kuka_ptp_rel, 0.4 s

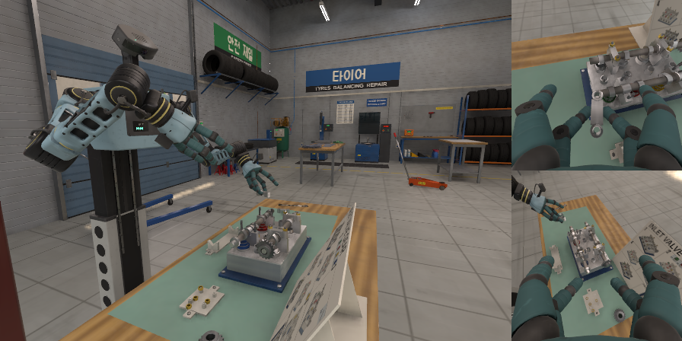R joints 49 41 -16 77 90 -90 37, 592 -255 400, 29 72 -63, 93 -37 0, 112, tips 19 -66 131, 19 66 131, -19 29 131, -19 -29 131. L joints 9 34 -23 114 20 -63 112, 545 197 205, 68 -15 -72, -22 -98 0, 112, tips 19 66 131, 19 -63 131, -19 -14 134, -19 15 133. Torso joints 866. Base. Camera 961 -772 463, -42 89 -17, 91 42 -1

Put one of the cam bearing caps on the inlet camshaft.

R: PTP_REL {A1 -0.04, A2 0.03, A3 0.02, A4 0.07, A5 0.02, A6 0.00, A7 0.03}
R: GRIP(111.4)
L: PTP_REL {A1 10.15, A2 -18.70, A3 -11.22, A4 -13.27, A5 -18.27, A6 -6.96, A7 11.27}
